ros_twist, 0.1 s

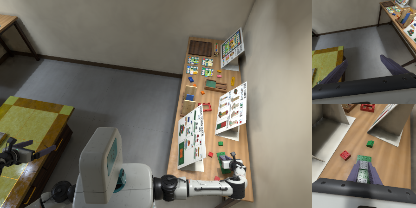R 340 -701 29, 62 2 -78, 2 -100 0, 30. L 296 419 451, 65 -20 -73, -27 -96 1, 128. Base. Camera -172 -165 1391, 61 -3 -80, -5 -100 0

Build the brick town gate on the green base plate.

right_twist: {linear: {x: 0.000, y: 0.000, z: 0.000}, angular: {x: 0.00, y: 0.00, z: 0.00}}
right_gripper: {position: 0.046}
left_twist: {linear: {x: 0.000, y: 0.000, z: 0.000}, angular: {x: 0.00, y: 0.00, z: 0.00}}
left_gripper: {position: 0.128}
cmd_vel: {linear: {x: 0.000, y: 0.000}, angular: {z: 0.00}}
